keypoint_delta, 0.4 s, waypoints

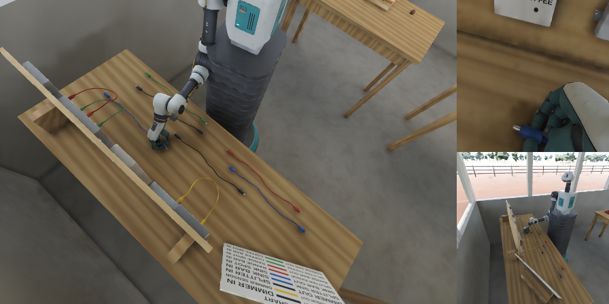R -209 1012 432, 30 90 -31, -72 0 -69, 4, tips 18 32 106, 19 59 108, 6 43 74, -10 40 66, -21 39 60. Base. Camera 1009, 10 92 38, 99 -11 0

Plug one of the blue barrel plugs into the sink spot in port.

R500502500498500498504501504t501507496i501493496m500500497r500500497l501500497 B500500500
